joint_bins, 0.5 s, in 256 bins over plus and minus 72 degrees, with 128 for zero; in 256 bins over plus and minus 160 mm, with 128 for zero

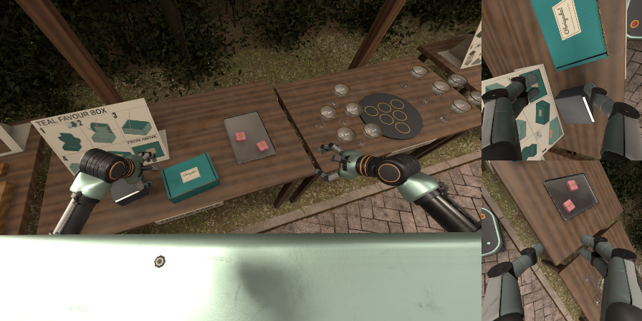R joints -24 55 121 62 -46 26, 432 -291 226, 50 42 -76, 87 -23 45, 57, tips 0 -38 145, 12 37 147, -12 36 147. L joints -17 35 126 27 -82 20, 408 331 198, 36 0 -93, -93 0 -36, 71, tips 0 44 146, 12 -43 147, -12 -43 147. Torso joints 862. Base. Camera 116 -1 825, 47 0 -88, -1 -100 0

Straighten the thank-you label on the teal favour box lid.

done
